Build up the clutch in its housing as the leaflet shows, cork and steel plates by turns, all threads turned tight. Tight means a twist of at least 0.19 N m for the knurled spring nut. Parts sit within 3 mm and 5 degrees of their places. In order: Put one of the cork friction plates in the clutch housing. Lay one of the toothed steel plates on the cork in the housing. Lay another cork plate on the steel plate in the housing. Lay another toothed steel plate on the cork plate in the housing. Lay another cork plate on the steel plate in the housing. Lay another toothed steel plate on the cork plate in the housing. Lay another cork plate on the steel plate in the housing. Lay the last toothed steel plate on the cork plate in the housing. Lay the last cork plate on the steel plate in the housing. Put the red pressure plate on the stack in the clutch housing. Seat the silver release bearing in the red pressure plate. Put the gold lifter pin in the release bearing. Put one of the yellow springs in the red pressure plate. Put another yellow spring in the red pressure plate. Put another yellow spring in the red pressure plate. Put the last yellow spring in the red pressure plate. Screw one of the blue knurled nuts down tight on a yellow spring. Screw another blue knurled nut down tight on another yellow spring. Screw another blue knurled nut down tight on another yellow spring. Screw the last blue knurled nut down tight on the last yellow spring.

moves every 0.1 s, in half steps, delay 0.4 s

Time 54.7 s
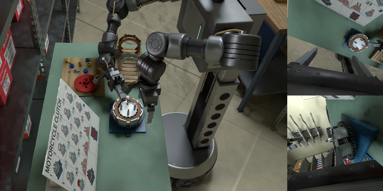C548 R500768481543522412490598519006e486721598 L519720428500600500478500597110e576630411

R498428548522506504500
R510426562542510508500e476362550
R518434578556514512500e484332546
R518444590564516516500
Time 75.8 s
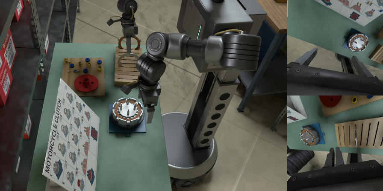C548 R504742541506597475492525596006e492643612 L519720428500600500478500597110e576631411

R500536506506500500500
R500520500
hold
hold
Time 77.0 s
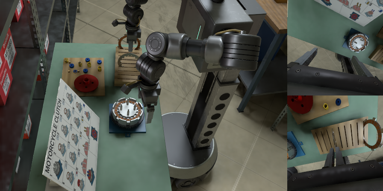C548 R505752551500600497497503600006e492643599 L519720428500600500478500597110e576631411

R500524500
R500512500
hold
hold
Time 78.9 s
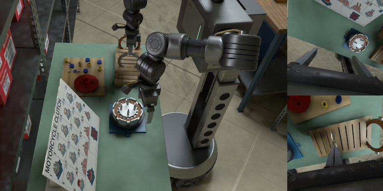C548 R505757551500600497497503600001e489648598 L519720428500600500478500597110e576631411

R492426460476494488500e514486552
R490474426458490488500e478536548
R490512398440486488500e450580544
R491532382430484486500e436612540
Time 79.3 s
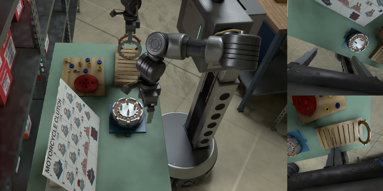C548 R503732551505600496497504600001e500631610 L519719428500600500478500597110e576630411

R493534380428484486500
R493534380428486486500
R493536382430486486500
R493548382432488488500e460666482
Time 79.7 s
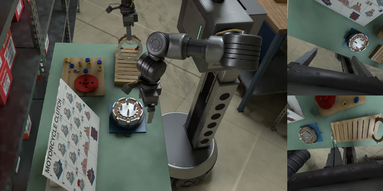C548 R502727537514594470492531595001e495638617 L519719428500600500478500597110e576630411

R493558382436488488500
R493564384438488488500
R493566390442488490500
R498566414452492492500
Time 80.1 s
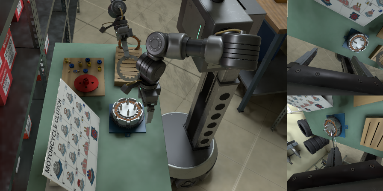C548 R501734513529567432488573567001e483667620 L519719428500600500478500597110e576630411

R500562440466496494500
R502550468482498496500
R504534488
R502516500
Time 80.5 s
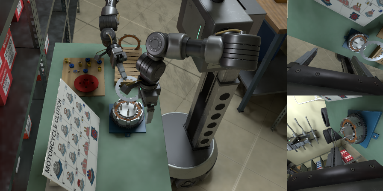C548 R500746489541530414491595529001e480701609 L518720428500600500478500597110e576630411

hold
R500500500
hold
R502500500498500500500
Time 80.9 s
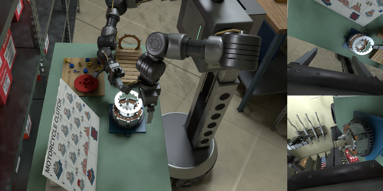C548 R500757481544516411493599514001e484718601 L519720428500600500478500597110e576630411

hold
R500500500
hold
hold
R500508500
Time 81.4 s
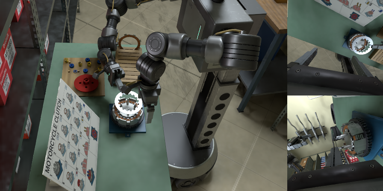C548 R500757481543515411493599514001e484718601 L519720428500600500478500597110e576630411

R500518502
R500530502
R498536500
R500538500
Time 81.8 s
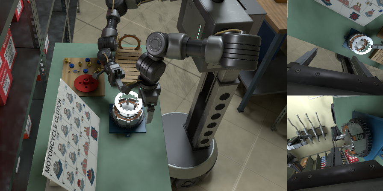C548 R500757481543515411493599513001e484719601 L519720428500600500478500597110e576630411

R500532500
R500524500
R500514500
hold
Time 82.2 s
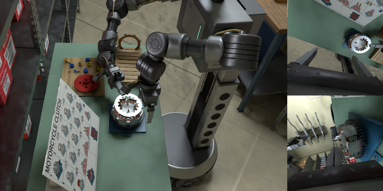C548 R499763481543515411493599513001e486722600 L519720428500600500478500597110e576630411

R500502502
hold
hold
hold
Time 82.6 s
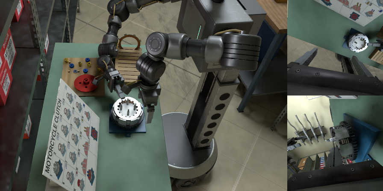C548 R499768481543515411493599513001e487725599 L519720428500600500478500597110e576630411

R502500500500500500510
R502500500500500500507
hold
R500502500
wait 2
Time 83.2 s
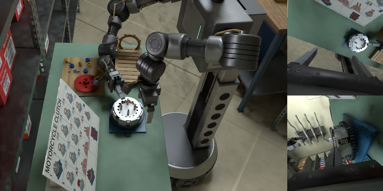C548 R499768481543515411493599514002e487726599 L519720428500600500478500597110e576630411

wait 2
R496498508e496490506
R490494520
R484482534
R482466542502502500500
R486448550508502502500
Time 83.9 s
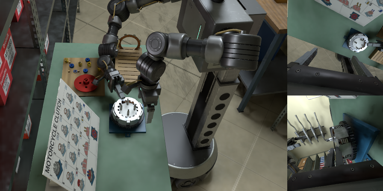C548 R499768481544515411493599513006e487726599 L519720428500600500478500597110e576630411

R496438558516504504500
R504438580530508508500
R510448600542510510500e486370588
R513452614546510510500e498362586
